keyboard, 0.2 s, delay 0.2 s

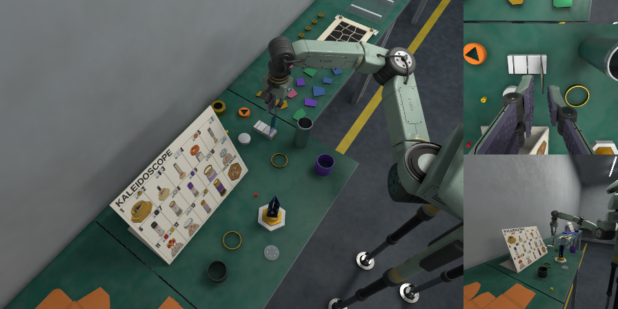R 123 925 757, 0 100 0, 79 0 -61, 16. Base. Camera 1088, -2 85 52, 100 3 0

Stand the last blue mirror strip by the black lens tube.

> f12
